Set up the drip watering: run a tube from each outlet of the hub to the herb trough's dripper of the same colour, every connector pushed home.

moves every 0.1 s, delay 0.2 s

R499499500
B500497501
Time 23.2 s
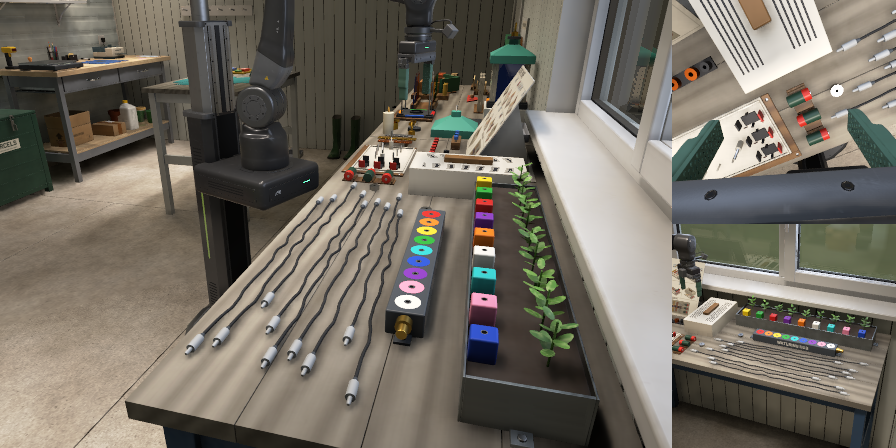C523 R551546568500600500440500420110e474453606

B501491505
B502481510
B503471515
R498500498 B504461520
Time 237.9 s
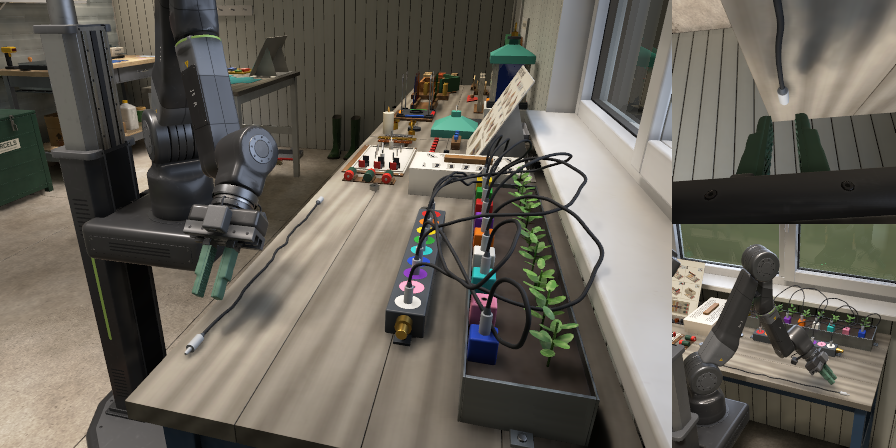C523 R453592400480571432596500472020e441468468

R496516486
R497515489
R498513493
R498508497
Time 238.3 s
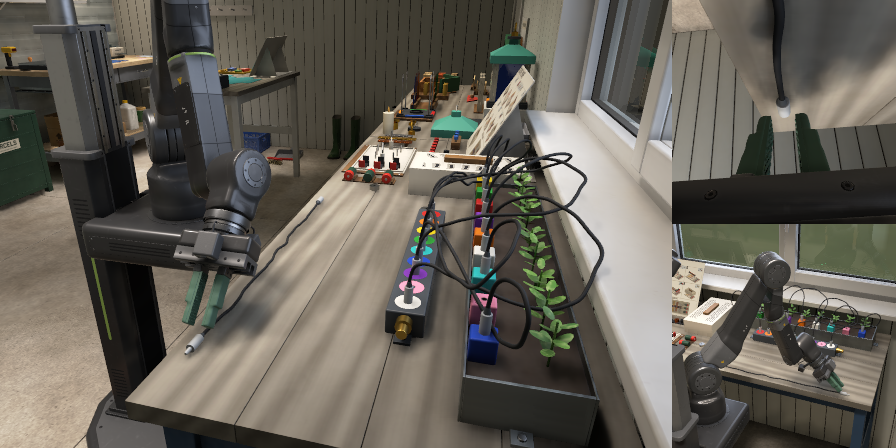C523 R450599393480571433596500472020e441474459

R499505500
hold
hold
hold
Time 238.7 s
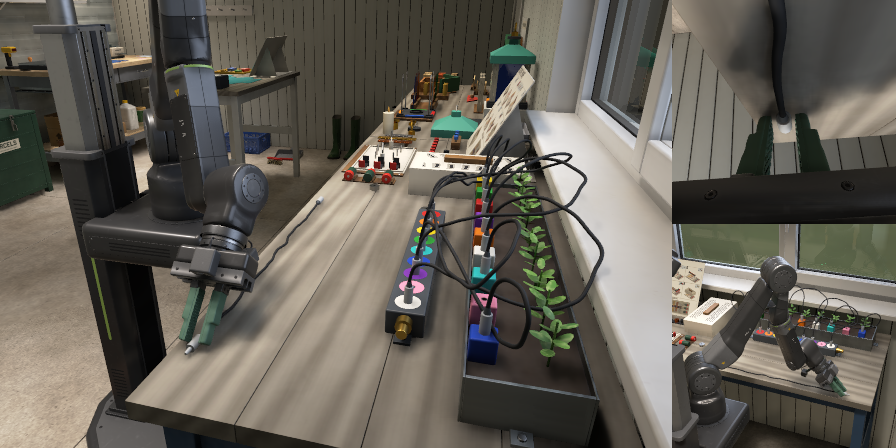C523 R450602391480571432596500472019e441476456

R500500501500500500481
hold
hold
hold
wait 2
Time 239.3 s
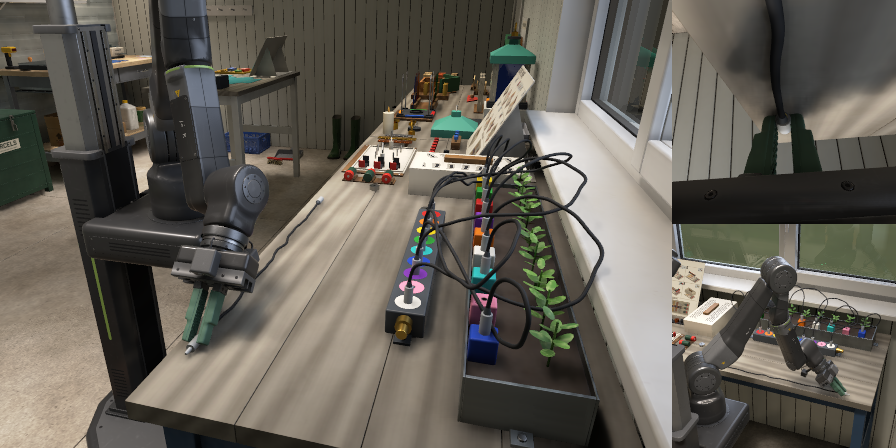C523 R450602391480571432596500472011e441476456

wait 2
R501490504
R504479506
R508473507502502499500
R512475507505504498500
R515478507507505498500
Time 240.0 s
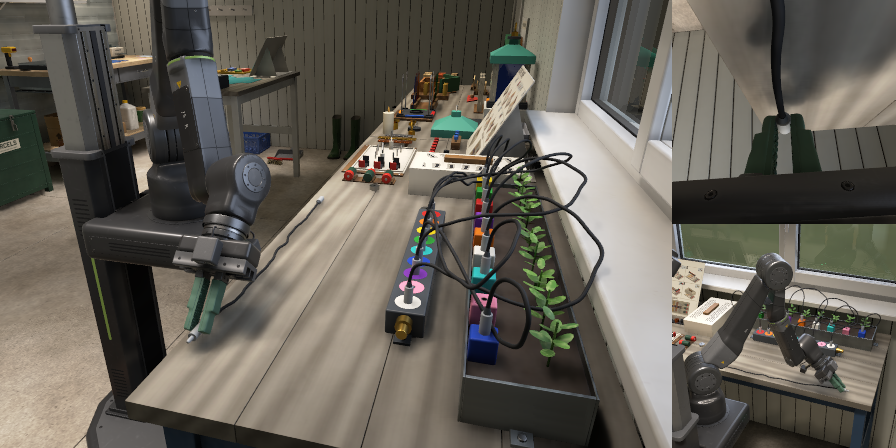C523 R452595393480572433596500471011e442471463

R516481508507506498500
R517483508508507497500
R519484508510508496500
R522484509512509495500
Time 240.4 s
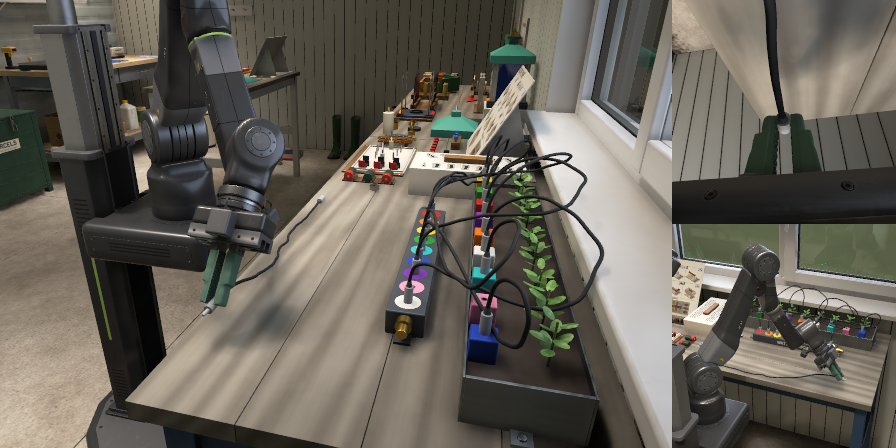C523 R459587395478579443593500463011e445467473

R525485510514511494500
R529485511517513492500
R533485512519515489500
R535486512520517486500
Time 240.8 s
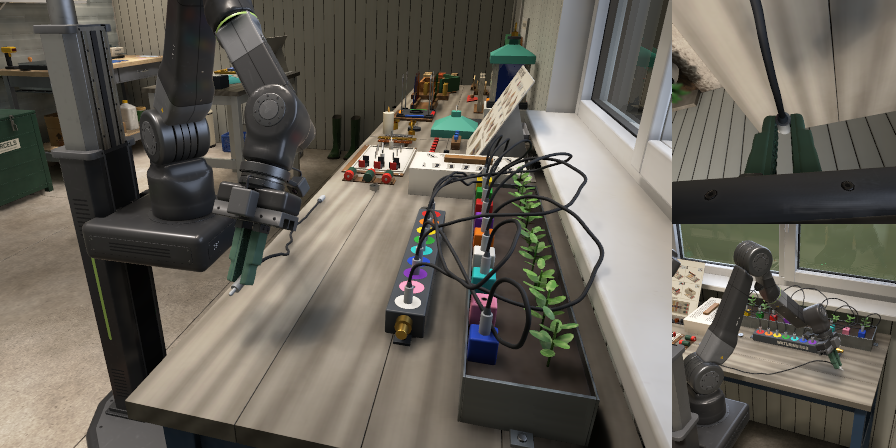C523 R470581398479591463586500449011e449466478

R535487511520517485500
R533489510519517484500
R531491509518517483500
R530492509517518481500
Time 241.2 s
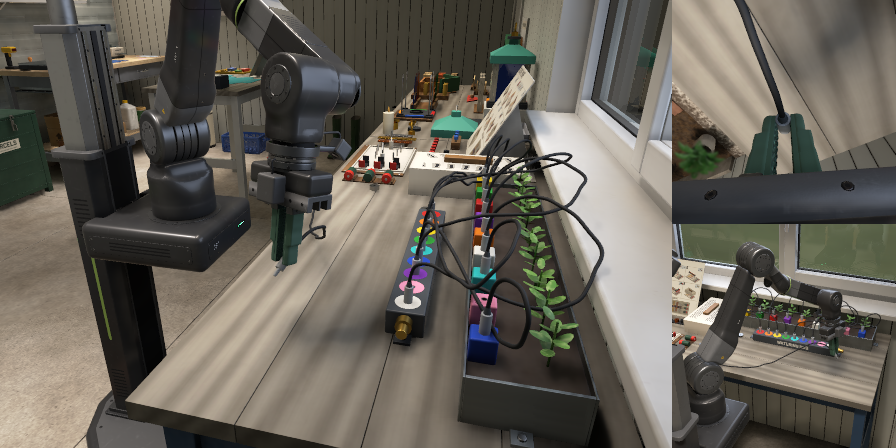C523 R485575403494600493571500430011e451468475

R531493509516518480500
R531494509515518479500
R531496509513518479500
R532498510512518478500
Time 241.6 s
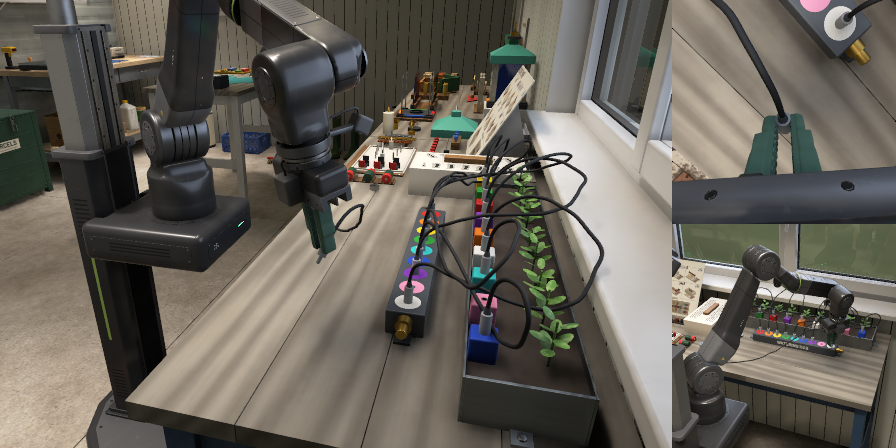C523 R499572406524596514552500415011e449470471

R535500512510518477500
R539505513508518478500
R541511513507516480500
R536519511505511486500
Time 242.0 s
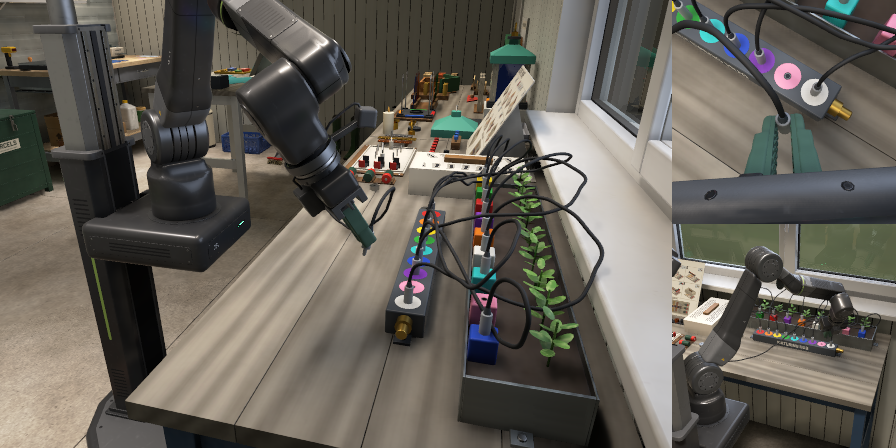C523 R515572410557580517529499404011e448470469

R527526509502507492500
R515527506
R506524504
R500515501
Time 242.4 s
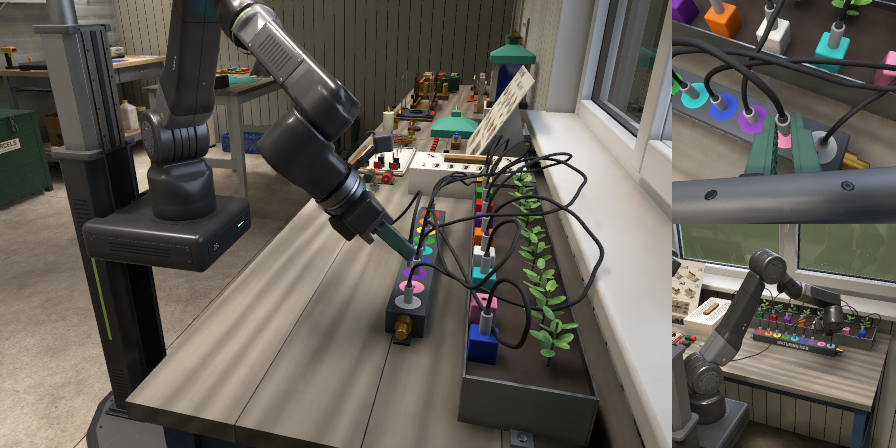C523 R528582414569571513519499402011e454475466

hold
hold
hold
hold
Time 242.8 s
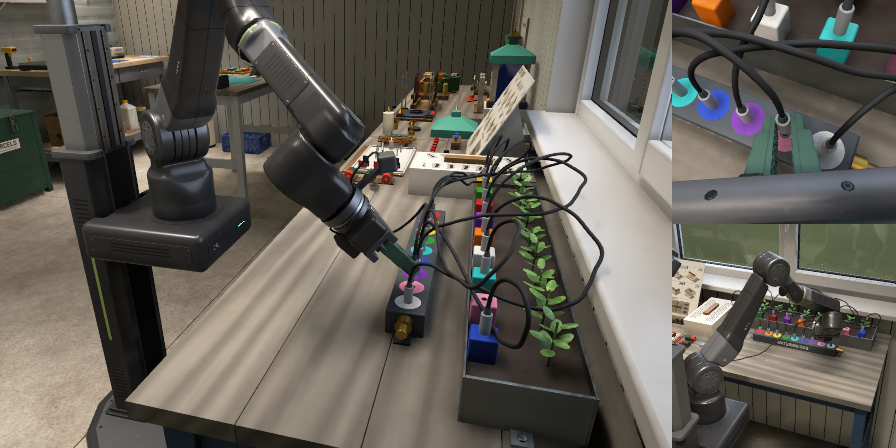C523 R528586414569571513518500402011e455476464

hold
hold
hold
R499499502
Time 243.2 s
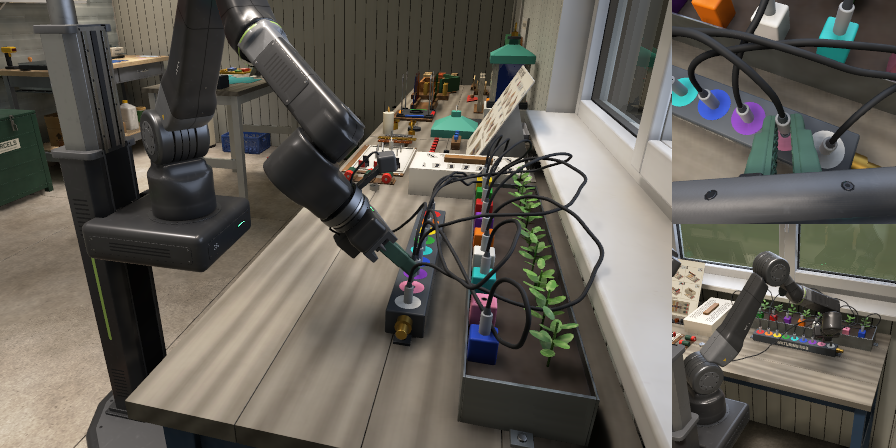C523 R528586414569571513518500402011e455477464

hold
hold
hold
R499502501
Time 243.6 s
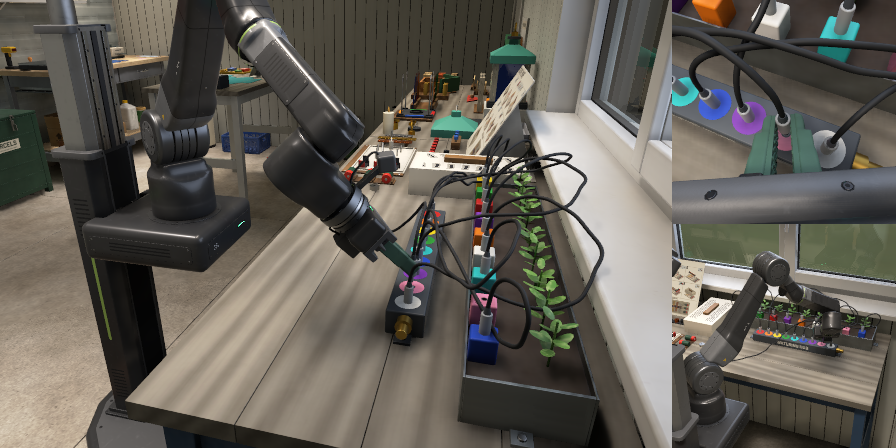C523 R528586414569571513518500402011e455476464

R499504501
R500506501
R500506501
R499507501
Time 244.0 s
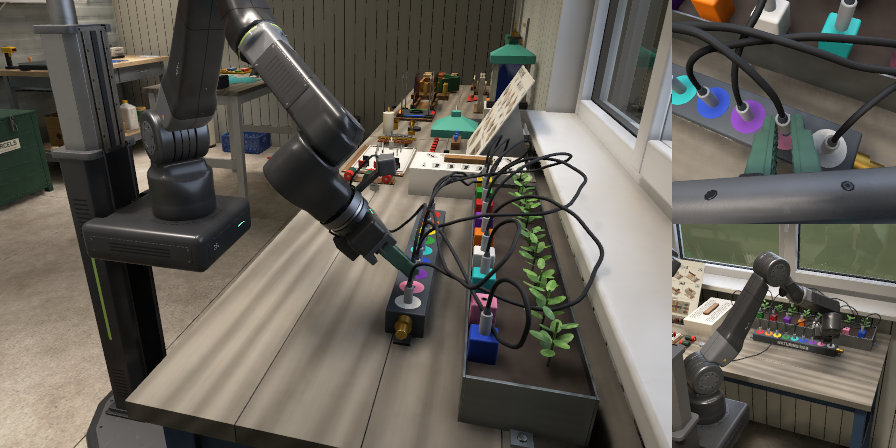C523 R528588414569571513518500402011e456477463

R499509501
R499512501
R499514501
R499517501
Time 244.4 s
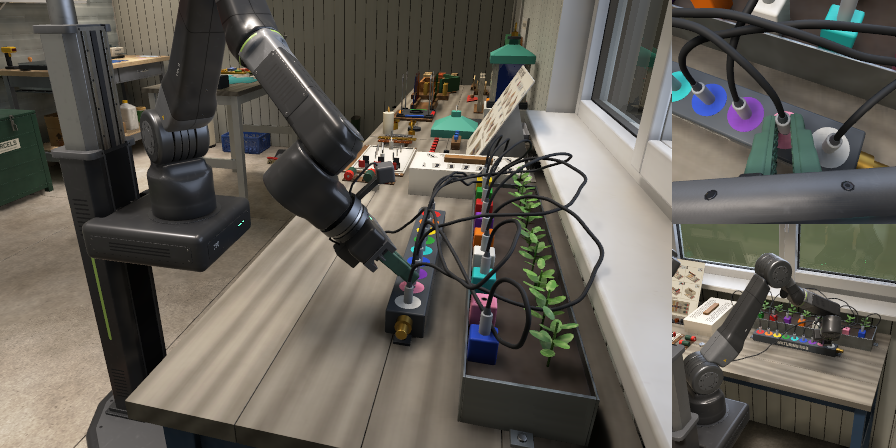C523 R528590414570570513518499402011e456479462

R499520501
R499517501
R499515501500500503500
R499511501
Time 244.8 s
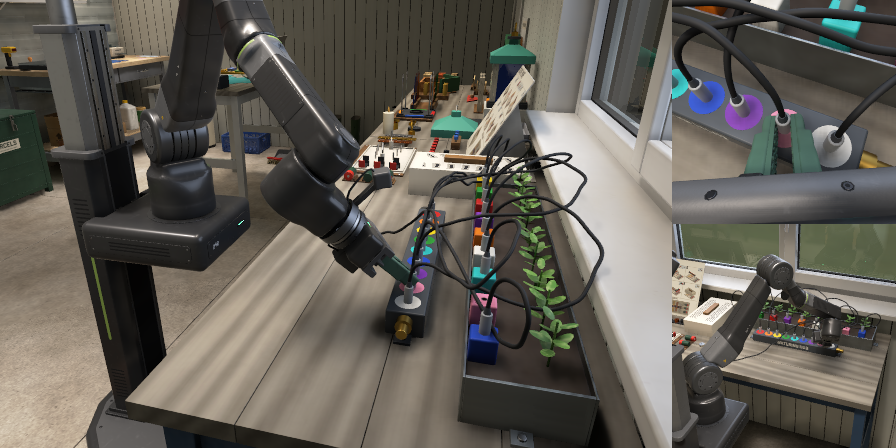C523 R528591414572569513518499402011e457480460

R499505501
R499501501
R499498501
R499497501
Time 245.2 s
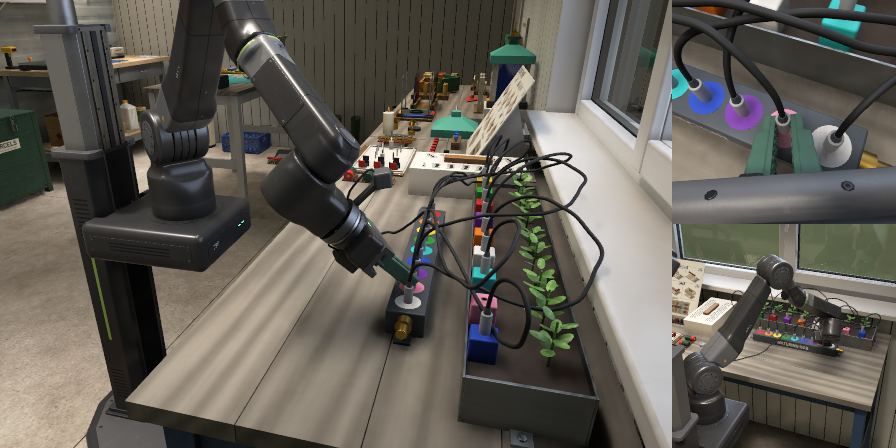C523 R528591414571569513518500402011e457480461

hold
hold
R499497501500500500510
R499497501500500500508
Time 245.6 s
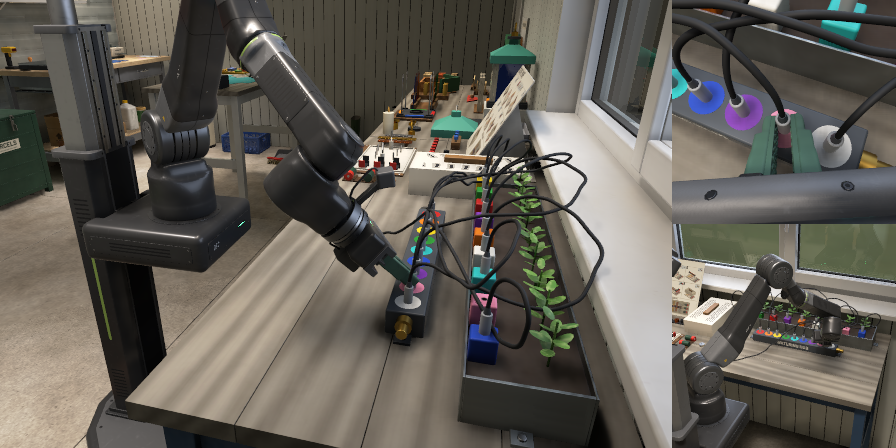C523 R528591414570570513518500402011e457479461

hold
hold
R494495500
R487486499
R480473499500501501500
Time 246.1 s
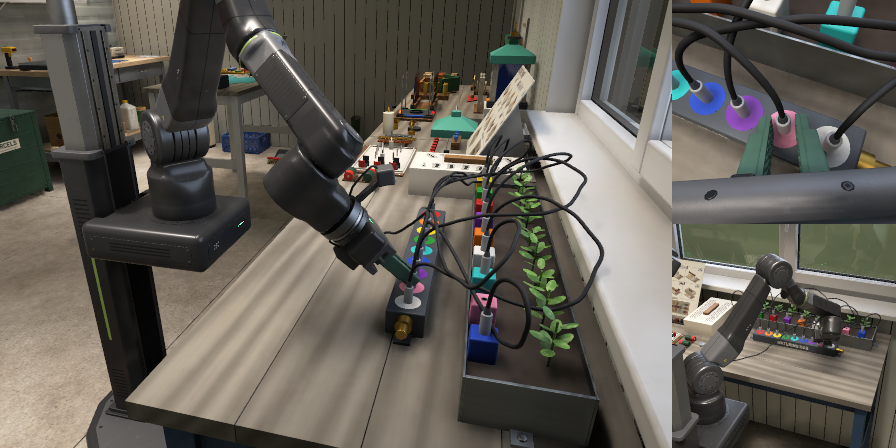C523 R528590414570570513518500402019e456478462

R476462499
R476454504499503504500
R479449512498508510500
R484450524498511514500
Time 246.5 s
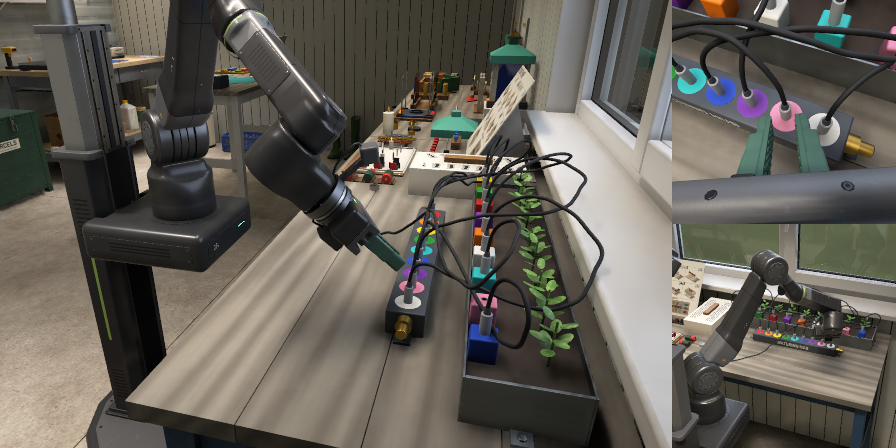C523 R519578413569571512517500401019e447469470

R489457533498513516500
R493468539499514517500
R496478541500515518500
R497486543502515518500
